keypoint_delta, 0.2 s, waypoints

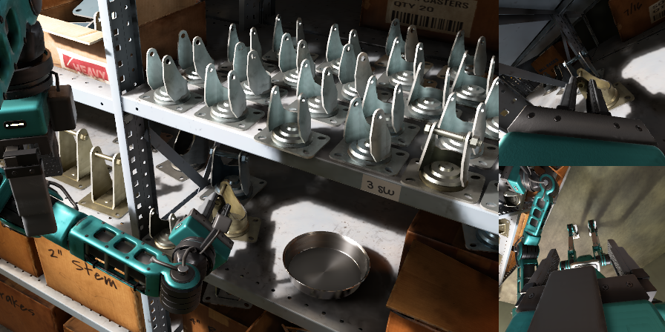R -215 336 463, 0 100 0, 23 0 -97, 94. L -57 603 790, 21 -1 98, 72 68 -15, 22. Camera 684, 0 55 84, 100 -1 0

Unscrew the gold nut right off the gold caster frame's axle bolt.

R500500500 L501500500481511504515488496
